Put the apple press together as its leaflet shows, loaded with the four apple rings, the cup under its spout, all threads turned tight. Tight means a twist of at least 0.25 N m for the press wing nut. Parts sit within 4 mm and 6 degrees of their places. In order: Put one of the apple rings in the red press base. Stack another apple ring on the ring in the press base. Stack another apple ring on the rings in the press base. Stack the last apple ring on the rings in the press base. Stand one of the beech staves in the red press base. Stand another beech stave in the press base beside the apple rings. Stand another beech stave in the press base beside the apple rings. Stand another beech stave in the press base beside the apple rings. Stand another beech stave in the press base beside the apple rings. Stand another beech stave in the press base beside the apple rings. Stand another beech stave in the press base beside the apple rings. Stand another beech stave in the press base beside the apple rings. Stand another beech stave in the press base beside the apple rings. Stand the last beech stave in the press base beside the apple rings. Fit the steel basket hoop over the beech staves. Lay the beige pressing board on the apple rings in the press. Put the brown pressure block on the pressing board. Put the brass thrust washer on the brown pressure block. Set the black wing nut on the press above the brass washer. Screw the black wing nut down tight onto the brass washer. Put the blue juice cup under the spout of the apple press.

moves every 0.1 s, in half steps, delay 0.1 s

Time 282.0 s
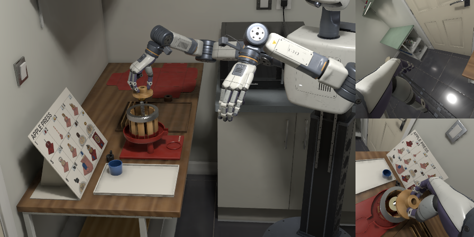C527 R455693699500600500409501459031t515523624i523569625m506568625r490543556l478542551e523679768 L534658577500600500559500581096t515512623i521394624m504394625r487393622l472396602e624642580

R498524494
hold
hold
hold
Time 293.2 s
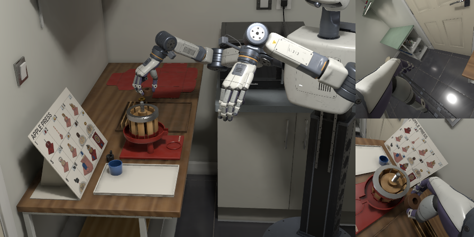C527 R458702715500600500409501459037t515521624i523572625m506573625r490543556l478542551e533690773 L534658577500600500559500581096t515512623i521394624m504394625r487393622l472396602e624642580

R484460414
R489482433
R491504456
R496522478
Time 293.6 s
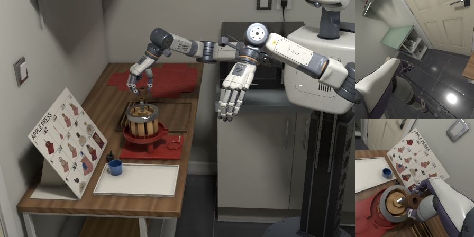C527 R455696700501600501409501459037t515521624i523572625m506573625r490543556l478542551e524681769 L534658577500600500559500581096t515512623i521394624m504394625r487393622l472396602e624642580

R498524494
R502516499
R500504500
hold
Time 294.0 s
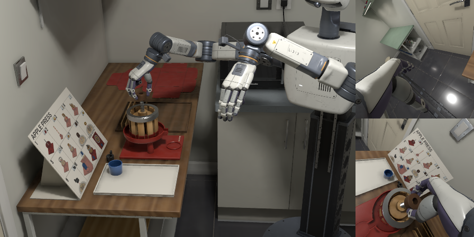C527 R455699698500600500409500459037t515521624i523572625m506573625r490543556l478542551e524681769 L534658577500600500559500581096t515512623i521394624m504394625r487393622l472396602e624642580

hold
R500506500497500500500
R500510497496500498500e505496506
R500516497e505498506
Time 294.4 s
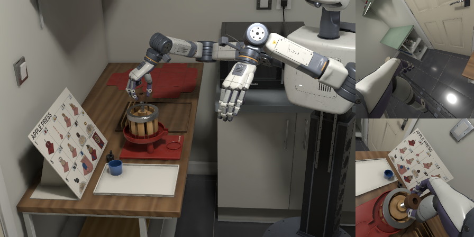C527 R455701698501600499409500459037t515521624i523572625m506573625r490543556l478542551e525681769 L534658577500600500559500581096t515512623i521394624m504394625r487393622l472396602e624642580

R500520497
R500528500
R500534500
R500540500
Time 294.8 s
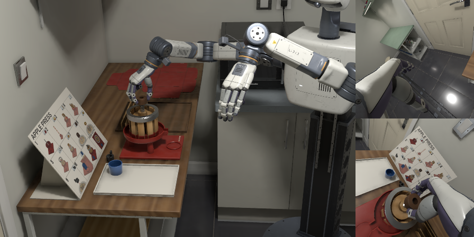C527 R455706697501600498409501459037t515521624i523572625m506573625r490543556l478542551e526682770 L534658577500600500559500581096t515512623i521394624m504394625r487393622l472396602e624642580

R500540500498500501500
R500534500
R500524500
R500512500
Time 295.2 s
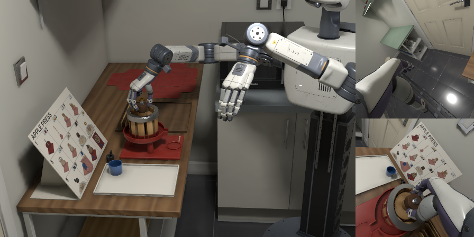C527 R455712697501600498409500459037t515521624i523572625m506573625r490543556l478542551e527684771 L534658577500600500559500581096t515512623i521394624m504394625r487393622l472396602e624642580

hold
R500500500
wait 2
Rt501509499i500496500m500496499
Rt500501500i500499500m500499500
Rt500498500i500502500m500502500
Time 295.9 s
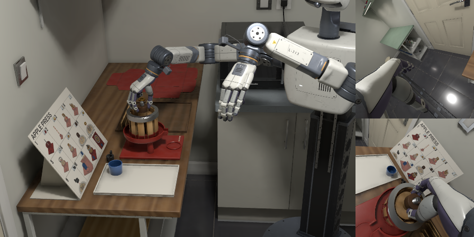C527 R455713697501600498409500459038t515521625i524573625m506573625r490543556l478542551e528684771 L534658577500600500559500581096t515512623i521394624m504394625r487393622l472396602e624642580

Rt500496500i500504500m500504500
Rt500494500i500507500m500507500r500499502l500499501
Rm500505500r500497503l501497503
Ri500503500m500502500r500498506l501498505
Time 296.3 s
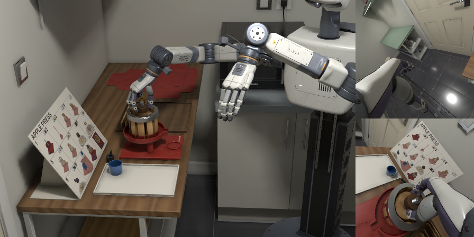C527 R455713697501600498409500459048t515516625i524578625m506579625r490542557l478541551e528684771 L534658577500600500559500581096t515512623i521394624m504394625r487393622l472396602e624642580

Rt500499500r500499504
Rr500500503
Rr500500502l500501503
R500496500r500500502
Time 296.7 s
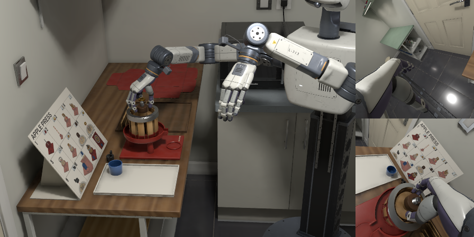C527 R455713697501600498409500459051t514514625i524580625m506580625r490540562l479539556e528684771 L534658577500600500559500581096t515512623i521394624m504394625r487393622l472396602e624642580

R500486500r500500502l500500503
R500474500r500500502
R500464500r500500502
R500464500r500500502
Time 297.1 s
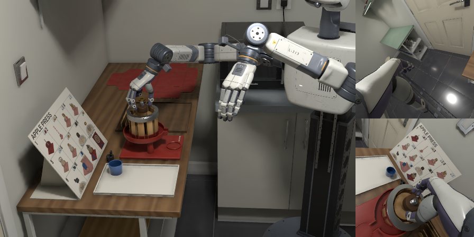C527 R455709697501600498409500459051t514514625i524580625m506579625r490540565l478539559e527684770 L534658577500600500559500581096t515512623i521394624m504394625r487393622l472396602e624642580

R500470500
R500484500
R500492500
hold
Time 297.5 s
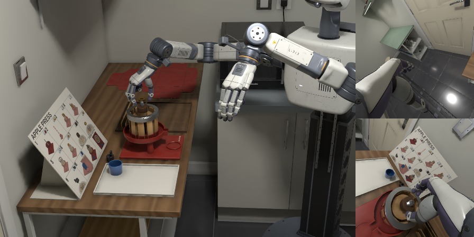C527 R455704697501600498409500459051t514514625i524580625m506579625r490540566l478539559e526683770 L534658577500600500559500581096t515512623i521394624m504394625r487393622l472396602e624642580

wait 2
Ri500501500m500499500
Rt500494500i498508501m499489495
Rt500485501i495517501m499474480
Rt500478499i494521499m500468462
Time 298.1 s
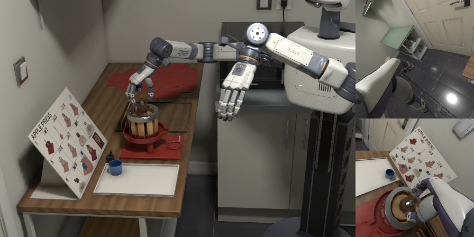C527 R455704697501600498409500459055t514508625i522588627m505567619r490540566l478539559e526683770 L534658577500600500559500581096t515512623i521394624m504394625r487393622l472396602e624642580

Rt501480498i494518497m501476458
Ri496510497m501490470
Rm501499487
Rm500500495
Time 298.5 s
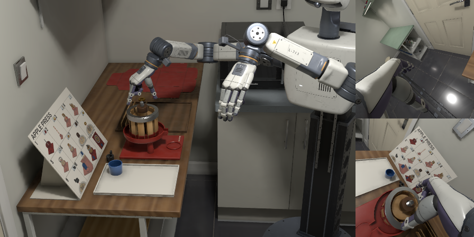C527 R455704697501600498409500459072t515488623i516605624m506544577r490540566l478539559e526683770 L534658577500600500559500581096t515512623i521394624m504394625r487393622l472396602e624642580

hold
hold
R500502510500504500500t500509501i500484501
R498504524500506500500t500511501i500482497
R495516549500512500500t500513501i500484495e524518514
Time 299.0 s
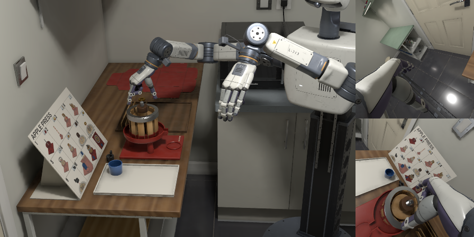C527 R455705699501600498408500461058t515495624i515592624m506544575r490540566l478539559e527684770 L534658577500600500559500581096t515512623i521394624m504394625r487393622l472396602e624642580

R492526572502518499500t500511496i501486483
R491538593502522499500t500511490
R490540601500524500500t500513483i499496492
R489542604500526500500t500509486i499499498
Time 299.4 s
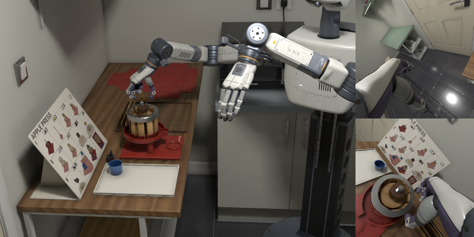C527 R453711716501600498404500474036t516511615i516578608m506544575r490540566l478539559e535691774 L534658577500600500559500581096t515512623i521394624m504394625r487393622l472396602e624642580

R489542604503526500500t499502500i500497499m500500499
R489542604503526500500t500499501i501499499e545524519
R491542606503526500500t500501499e542520518
R489542604500526500500t500508494i500497499m500500498r500500498l501500499e538518513
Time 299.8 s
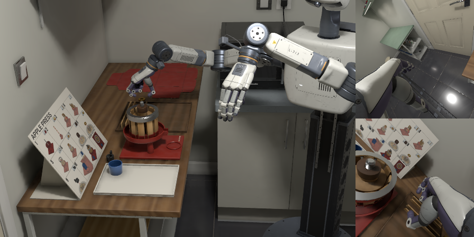C527 R451719736500600498400500491032t516514611i516577608m506544574r490540566l478539559e543696778 L534658577500600500559500581096t515512623i521394624m504394625r487393622l472396602e624642580

R491542606500526500500t499500500i500499499m500500501r500501500l501500500e533518510
R489542604500524500500t500503501i500495499m500500499r500500499l500500499
R489542607503526500500t501498498i500502500m500500501r500500501l500500501
R489542604503526500500t501500497
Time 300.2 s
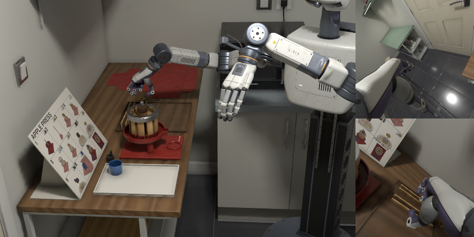C527 R449727757500600498400501508027t516518609i516574607m506544573r490540565l479539559e549700779 L534658577500600500559500581096t515512623i521394624m504394625r487393622l472396602e624642580

R489542604503526500500
R489542604501526502500
R488542605501526502500
R489542604500526500500
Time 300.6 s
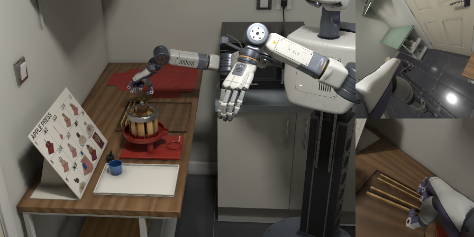C527 R447735778500600499403500526029t516517607i516577607m506544574r490540566l479539560e551702779 L534658577500600500559500581096t515512623i521394624m504394625r487393622l472396602e624642580

R489542604502526499500e492494499
R489542604503526500500e487490500
R489542604503526500500
R489540604501526502500
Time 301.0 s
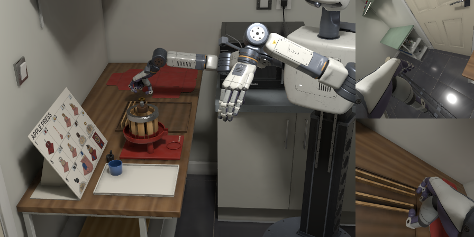C527 R445744798501600499409501542029t516517607i516577607m506544574r490540566l479539560e549701779 L534658577500600500559500581096t515512623i521394624m504394625r487393622l472396602e624642580

R488540603501524502500
R489536594503522500500
R491532580503520500500
R492524555503514500500
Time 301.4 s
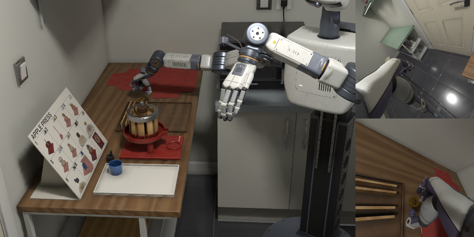C527 R443751817501600499417501556029t516517607i516577607m506544574r490540566l479539560e541697775 L534658577500600500559500581096t515512623i521394624m504394625r487393622l472396602e624642580

R494518532501508502500
R495508514501504502500
hold
hold
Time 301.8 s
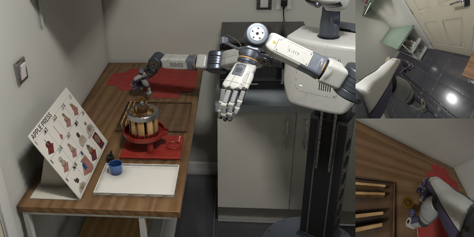C527 R442754821500600500419500559029t516517607i516577607m506544574r490540566l479539560e537696774 L534658577500600500559500581096t515512623i521394624m504394625r487393622l472396602e624642580

hold
R500500500
R500506500
R498520501
R498534501
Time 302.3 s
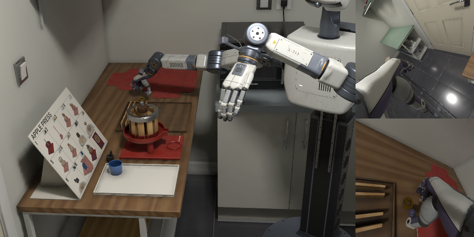C527 R442754821500600500419500559029t516517607i516577607m506544574r490540566l479539560e537697773 L534658577500600500559500581096t515512623i521394624m504394625r487393622l472396602e624642580

R498542501
R499540498
R500532500
R500520500
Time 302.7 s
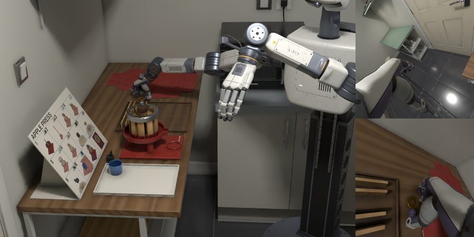C527 R442762821500600500419500559029t516517607i516577607m506544574r490540566l479539560e534698770 L534658577500600500559500581096t515512623i521394624m504394625r487393622l472396602e624642580

hold
hold
hold
Rt501506500i500495501
hold
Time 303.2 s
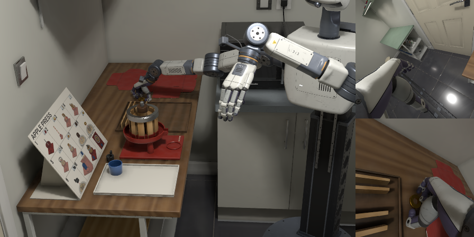C527 R442763821500600500419500559029t516517607i516577607m506544574r490540566l479539560e533698769 L534658577500600500559500581096t515512623i521394624m504394625r487393622l472396602e624642580

hold
Ri500495500
Ri501495500
Rt500499500i501495500
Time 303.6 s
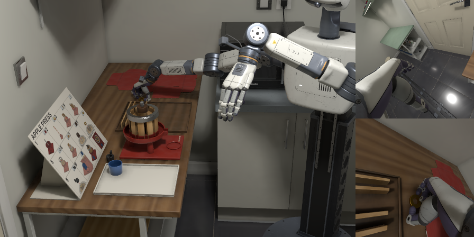C527 R442763821500600500419500559020t517523607i517571608m506544574r490540566l479539560e533698769 L534658577500600500559500581096t515512623i521394624m504394625r487393622l472396602e624642580

Rt499498499i500499499
Rt500501499i500498499m500500498r500500498l500500498
Rm500500497r500500497
Rt501505499i501497499m500500497l501500497
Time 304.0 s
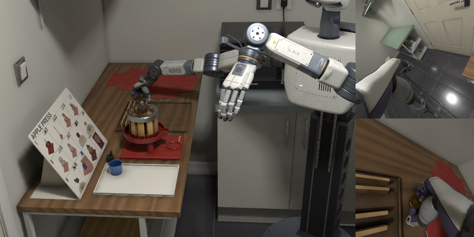C527 R442763821500600500419500559020t516522606i517569607m506544573r490540565l479539559e533698769 L534658577500600500559500581096t515512623i521394624m504394625r487393622l472396602e624642580

Ri500496499m500500497r500500497
Rm500500497r500500497l501501498
Rm500500497l500500498
R500500500i501495499m500500497r500500497l500500498
